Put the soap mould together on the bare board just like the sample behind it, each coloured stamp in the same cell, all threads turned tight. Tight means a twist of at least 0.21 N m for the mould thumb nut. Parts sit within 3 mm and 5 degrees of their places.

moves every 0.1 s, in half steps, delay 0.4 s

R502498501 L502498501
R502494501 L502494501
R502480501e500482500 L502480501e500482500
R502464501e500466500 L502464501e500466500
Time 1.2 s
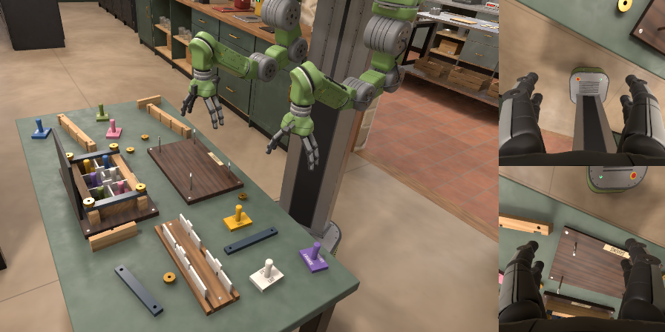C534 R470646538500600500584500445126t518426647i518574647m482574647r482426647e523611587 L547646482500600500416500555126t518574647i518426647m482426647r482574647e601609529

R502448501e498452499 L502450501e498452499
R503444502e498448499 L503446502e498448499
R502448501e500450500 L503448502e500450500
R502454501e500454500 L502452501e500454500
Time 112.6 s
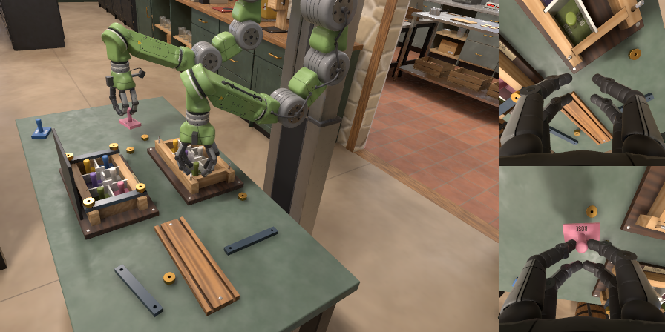C534 R404644537499600499580501440013t518486647i518515647m482508644r482493644e473600570 L477646452499600501600501502029t519523646i518477646m482477646r482523646e538610490

R615476439501388498500e543470507 L529526442497460501500
R616484441499390497500t500506498i500491497r500501500e536488504 L518516466497474501500
R615494442499390497500e526504498 L506506487
R614500441501390498500t500507497i500489496m500498499r500503499e522502496
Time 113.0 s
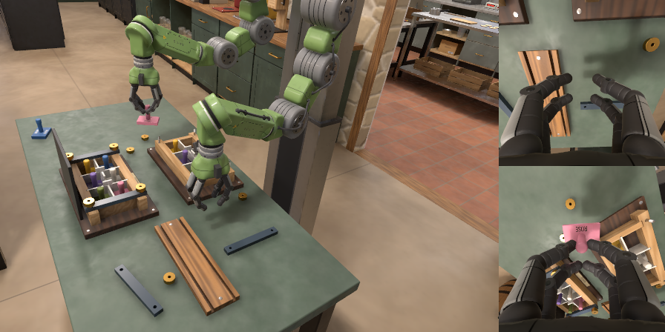C534 R427634524499600500599501512013t518486647i518515647m482508644r482493644e486595570 L487654429500600501584499554030t519523646i518477646m482477646r482523646e538614482

R613508438501390498500e518502491
R613514438499390497500i500490496r500502499
R612518440499394497500
R607520444498398499500 L502498501
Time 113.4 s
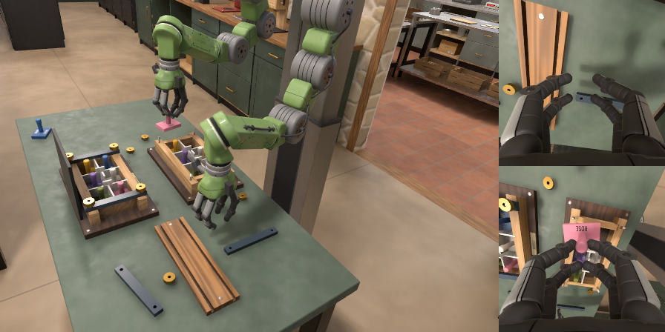C534 R450631511499600500562501578013t519486647i518515647m482507644r482493644e494591572 L492659420500600501571500570030t519523646i518477646m482477646r482523646e538616478

R588522455498416499500i500489496m500497499r500503499
R565524467498438499500t500508497
R539524481499462497500
R520522492498482499500
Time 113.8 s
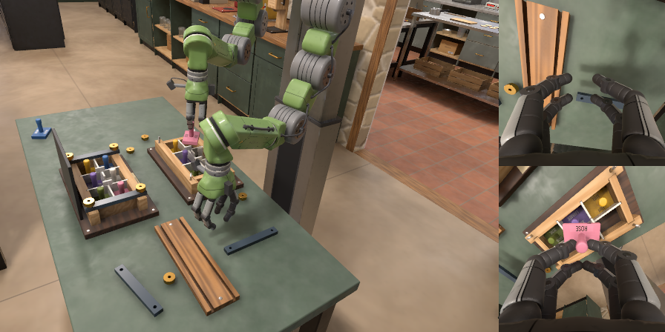C534 R473634499499600501491499600013t519486647i518515647m482507644r482494644e497591569 L491659420500600500571500570030t519523646i518477646m482477646r482523646e538616478

R506520499498494499500
R501516503
R501510503
R501504503
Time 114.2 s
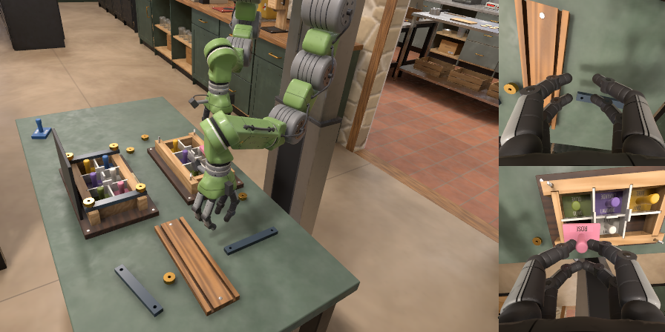C534 R487638491499600501447499585013t519486647i518515647m482507644r482494644e499592565 L491659420500600500571500570030t519523646i518477646m482477646r482523646e538616478

hold
R501500503
hold
hold
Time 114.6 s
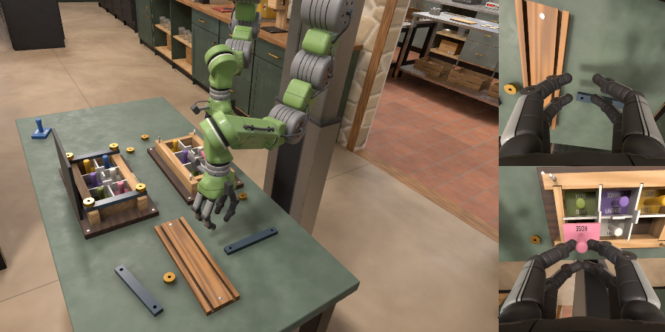C534 R487642491500600500445499583013t519486647i518515647m482507644r482494644e499594565 L491659420500600500571500570030t519523646i518477646m482477646r482523646e538616478

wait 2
R499498504t499507497i500490496m500498499r500502499 L499498504
R498500506
L499498504
Ri500489496
Rm500497499r500503499
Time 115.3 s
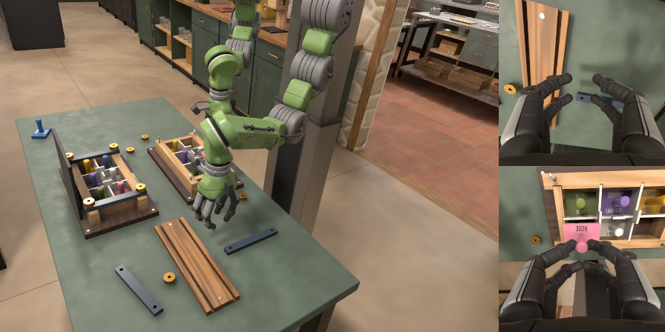C534 R487642491500600500445500583013t519486647i518515647m482507644r482494644e499594566 L491659420500600500571500570030t519523646i518477646m482477646r482523646e538616478

Rt500508497i500488496
R500500500
R499504497498502499500
R501510496
R501518498i499489496
R501524503
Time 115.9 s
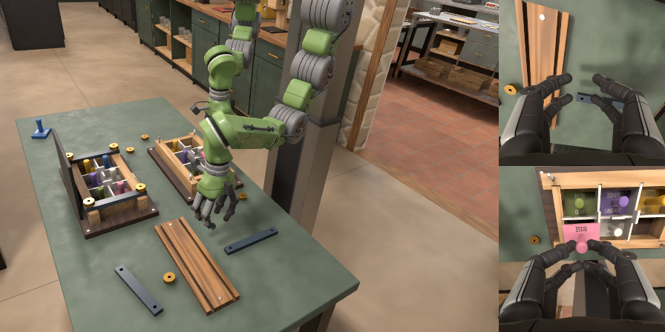C534 R487643491500600500445500583013t518486647i518515647m482507644r482494644e499594566 L491659420500600500571500570030t519523646i518477646m482477646r482523646e538616478

R501526506
R502520504t501507497i499490496m500498499r500502499
R501514503i499490496
R502508501i499490496
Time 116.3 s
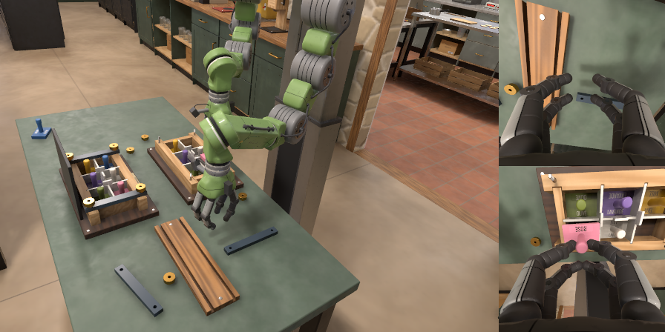C534 R487645490500600500446500584013t518486647i518515647m482507644r482494644e499596565 L491659420500600500571500570030t519523646i518477646m482477646r482523646e538616478

Rt500506498i499489496
R502502501t500506498i499486495m500496498r500504498
R502502501t500507498i499484494m500495498r500505497
Ri499485494r500505498
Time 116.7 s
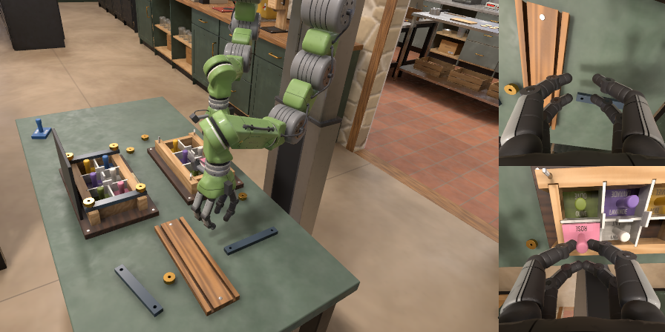C534 R487649490500600500446500584013t519487646i518515647m482507644r482494644e499598566 L491659420500600500571500570030t519523646i518477646m482477646r482523646e538616478

R502494501t500506498i499485494
R502480501i499485495
R502468501i499487495m500497499r500503499
R502464501i499488496
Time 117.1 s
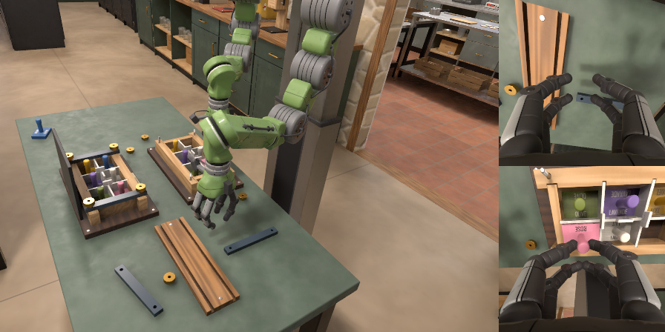C534 R487650490500600499446501584013t519488646i518516647m482507644r482494644e499598566 L491659420500600500571500570030t519523646i518477646m482477646r482523646e538616478

R502472504t500507497i499489496m500498499r500502499
R502482504i499490496
R499490504t500506498i499490497m500499500r500501500
Ri499490497
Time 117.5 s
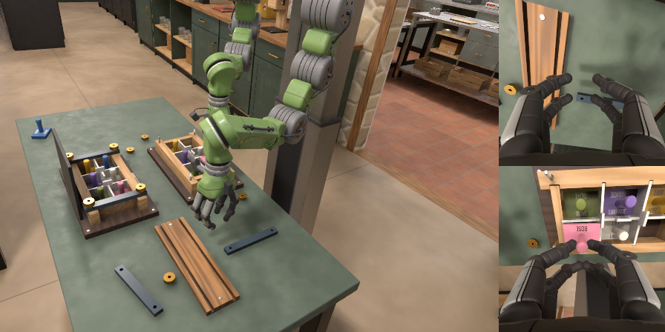C534 R487646490500600499446501584013t519486647i518515647m482507644r482494644e499596566 L491659420500600500571500570030t519523646i518477646m482477646r482523646e538616478

Ri499490496r500502499
hold
Rt500506498i499491497r500501500
R501502503t500505498i499492497m500500499r500499500
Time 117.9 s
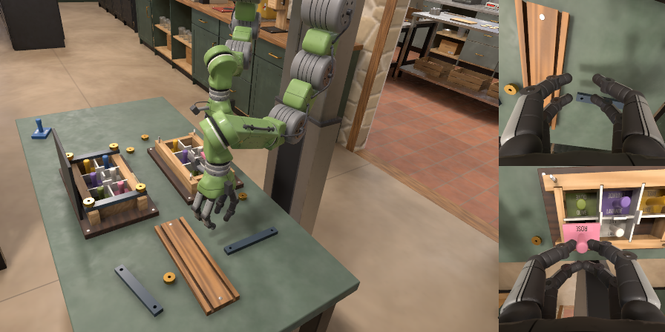C534 R487642490500600499446501584013t519486647i518515647m482507644r482494644e499595565 L491659420500600500571500570030t519523646i518477646m482477646r482523646e538616478

R501506503502500501500i499493497m500501500
R499512504i499493497
R499518504t500506498i499492497m500499500r500501500
R501524503t500507497i499490496m500497499r500503499
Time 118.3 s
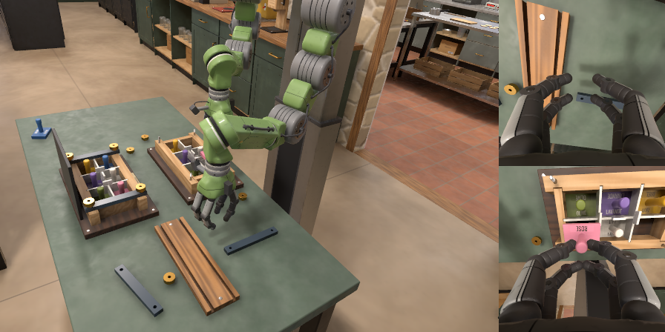C534 R487642490500600500446501584013t519486647i518515647m482508644r482494644e499594565 L491659420500600500571500570030t519523646i518477646m482477646r482523646e538616478

R501526503i499489496
R501522503i499489496m500497499
R501516503i499489496
R501508503
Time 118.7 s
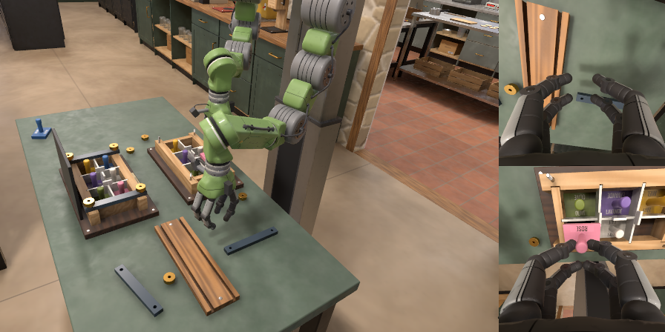C534 R487645490500600500446499584013t519486647i518515647m482509644r482493644e499595565 L491659420500600500571500570030t519523646i518477646m482477646r482523646e538616478

R501504503
hold
hold
hold
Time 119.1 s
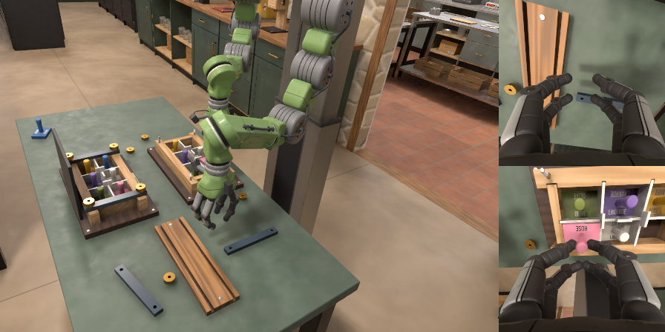C534 R487650490500600501446499584013t519486647i518515646m482507644r482494644e499598566 L491659420500600500571500570030t519523646i518477646m482477646r482523646e538616478

R501504503
R501514503
R501526503
R501536503
R501532503
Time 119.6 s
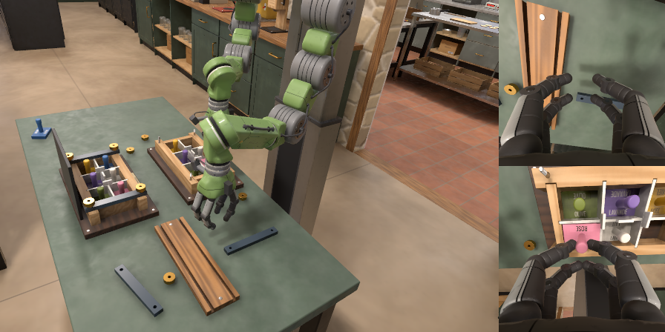C534 R487650490500600500446500584013t519486647i518515646m482507644r482494644e499598566 L491659420500600500571500570030t519523646i518477646m482477646r482523646e538616478

R501522503t500505498i499492497m500498499r500502499
Rt500502500i500497500m500499500r500501500
R501502503500498500500t500499500i500501500m500501500r500499500
Rt500499500i500501500m500502500r500498500
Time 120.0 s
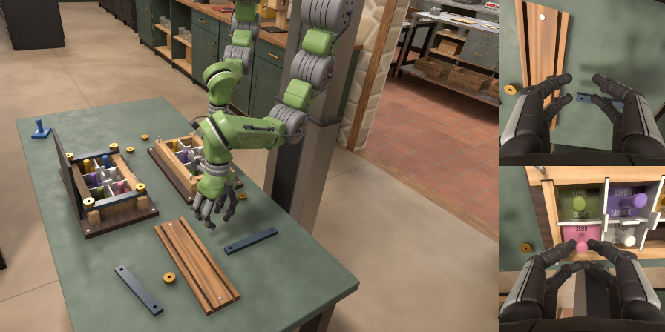C534 R487655490500600501446499584013t519486647i518515646m482507644r482494644e499600566 L491659420500600500571500570030t519523646i518477646m482477646r482523646e538616478

Rt500498500i500502500m500502500r500498500
Rt500497500i500502500m500503500r500497500
R502498504t500494500i500506500m500507501r500492501
R501488503t500494500i500507500m500511502r500488502
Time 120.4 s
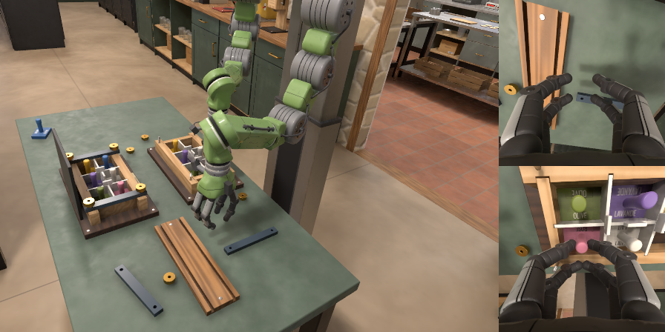C534 R487658490500600501445499584014t519485647i518515647m482508644r482493644e499601566 L491659420500600500571500570030t519523646i518477646m482477646r482523646e538616478

R501476503i500505500m500511502r500488502
R502458501
R502446501r500495501
R502450501m500502501
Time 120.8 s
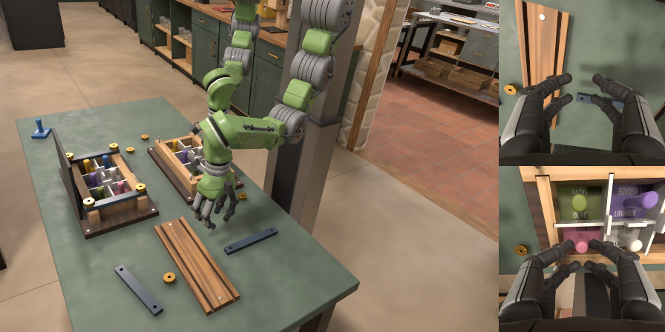C534 R487658491500600501445499583023t519480647i518519647m482513645r482488645e499601566 L491659420500600500571500570030t519523646i518477646m482477646r482523646e538616478

R501466503500500500500
R501482503
Rm500501500
hold
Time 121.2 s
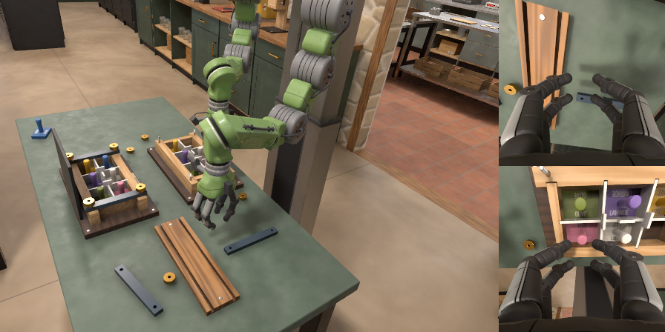C534 R487649490500600500445500583030t519477647i518523647m482521646r482478647e499598566 L491659420500600500571500570030t519523646i518477646m482477646r482523646e538616478

hold
B503499500
B510495500
B521489500
B532483500
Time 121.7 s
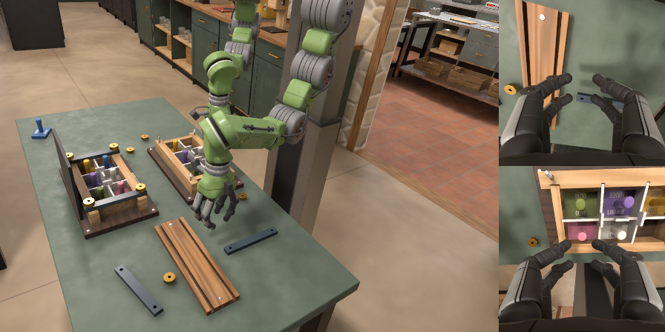C534 R487646490500600500445500583030t519477647i518523647m482523647r482478647e499596565 L491659420500600500571500570030t519523646i518477646m482477646r482523646e538616478

B541479500
B548475501
R493502500 B553473501
B555472501
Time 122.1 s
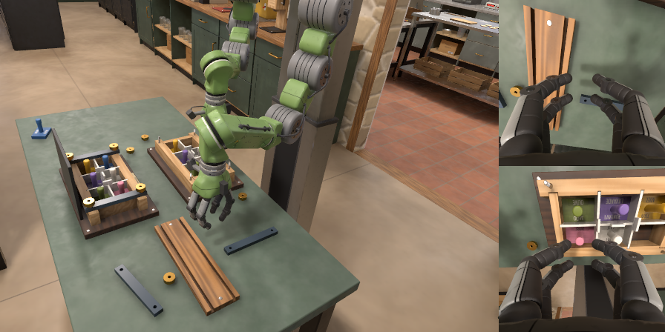C534 R483646490499600500445499583030t519477647i518523647m482523647r482478647e495596565 L487658420499600500571501570030t519523646i518477646m482477646r482523646e534616477

B553473500
B549475500
B542478500
L505496503 B534482501
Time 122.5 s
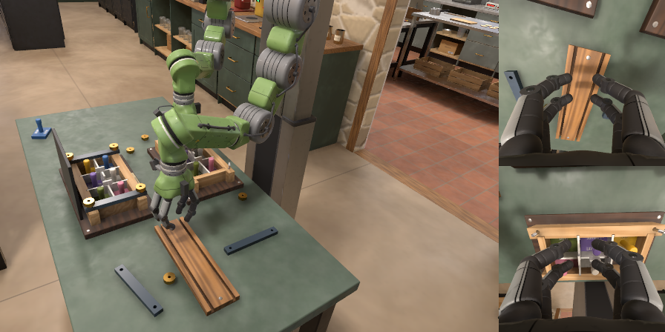C534 R458646487500600500445500583030t519477647i518523647m482523647r482478647e474596563 L463659417500600500571500570030t519523646i518477646m482477646r482523646e513616475

B525487501
B514494500
hold
hold
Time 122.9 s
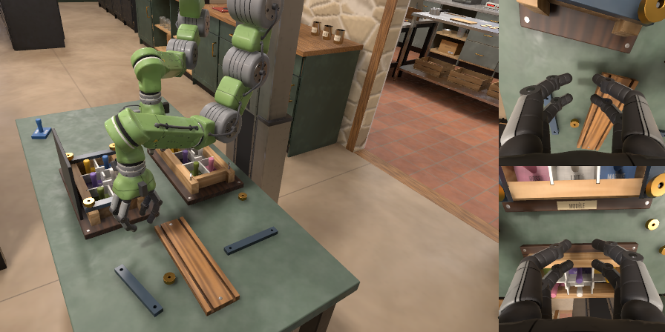C534 R437647485500600501445500583030t519477647i518523647m482523647r482478647e452596560 L441659414500600500571500570030t519523646i518477646m482477646r482523646e491616473

hold
hold
hold
hold
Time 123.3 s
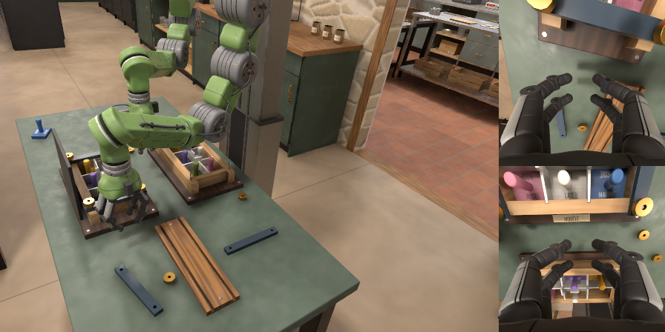C534 R431646484500600500445500583030t519477647i518523647m482523647r482478647e444596559 L436659414500600500571500570030t519523646i518477646m482477646r482523646e483616472

hold
hold
hold
R492496509t500497500i500502500m500502500r500497500 L507500493t500504500i500496500m500496500r500504500
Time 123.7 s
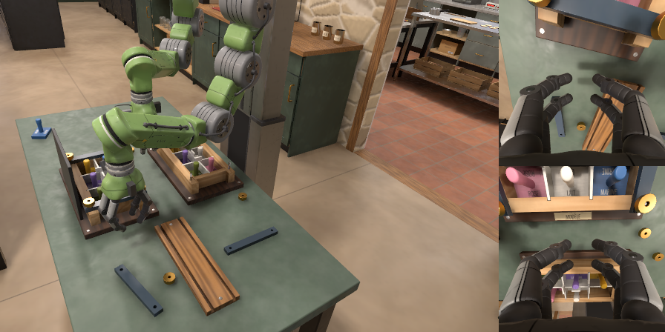C534 R432646484500600501445499583030t519477647i518523647m482523647r482478647e444596559 L437659413500600500571500570030t519523646i518477646m482477646r482523646e483616471

R474492517498504499500i500503500m500503500r500496500 L509506479t500506500i500494500m500494500r500506500
R448490530498508499500r500497500 L517510456i500494500r500506500
R426490542500510500500 L525512437500498500500
R401490554502512501500 L535514412
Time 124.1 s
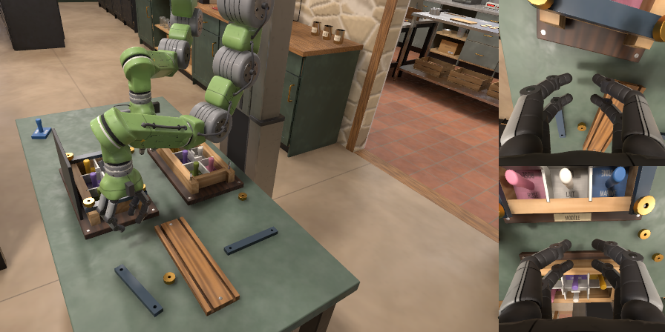C534 R432646484500600501445499583030t519477647i518523647m482523647r482478647e444596559 L436659413500600500571500570030t519523646i518477646m482477646r482523646e483616471

R386490563502514501500 L543516396497496501500
R378492570499514502500 L545516393497496501500
R378494570501514503500 L541516402
R376498571502514501500 L532514423497498501500
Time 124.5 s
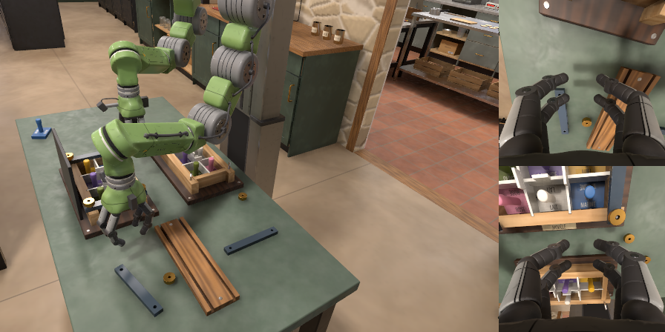C534 R420645490501600500449500586035t519474647i518526647m482526647r482474647e443596562 L440661403500600501571500571041t519529646i518471646m482472646r482529647e482615466

R373504571502516501500 L525512445
R373508571501516503500 L513510470
R374512572501516503500 L506508487
R374514572502516501500 L501506498
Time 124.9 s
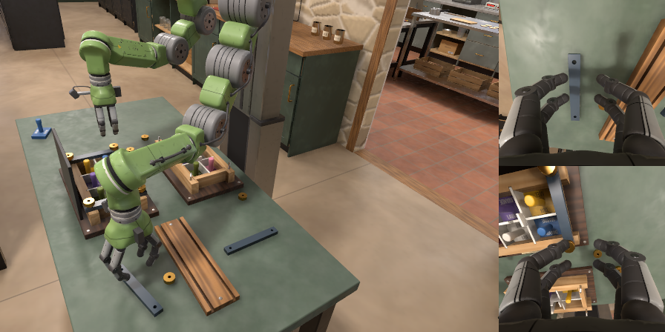C534 R395643503500600499458501591036t519474647i518526647m482526647r482474647e440594566 L449665382500600501569499572042t519529646i518471646m482471646r482529647e481609453

R374516572501514503500 L501502503
R374518570501514503500
R375522568501514503500
R378520567501516503500
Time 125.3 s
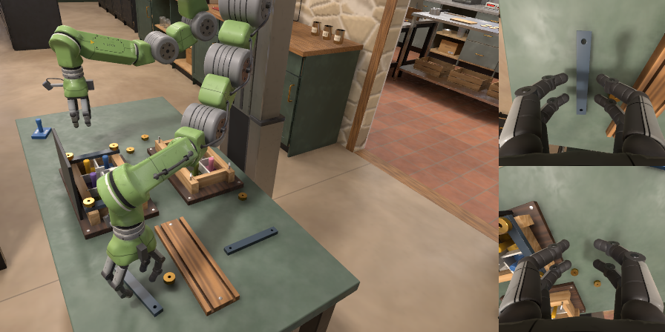C534 R370645517501600499469501595036t519474647i518526647m482526647r482474647e432594565 L451668375500600500569500573042t519529646i518471646m482471646r482529647e482605447

R384520565501514503500
R406518555501512503500
R430516540499508504500
R457514524499506504500
